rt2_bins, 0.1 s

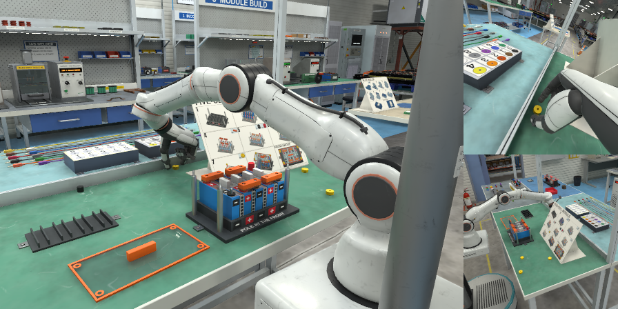R 892 -19 28, 29 -2 -96, 9 -99 5, 23, tips 22 36 177, 21 97 178, 9 62 106, -14 57 94, -30 55 85. Base. Camera -211 521 438, 77 -56 -30, -58 -81 1

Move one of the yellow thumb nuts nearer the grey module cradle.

0 128 128 126 128 128 128 228 128 129 128 128 128 128 128 128 128 128 128 128 128 128 128 128 128 128
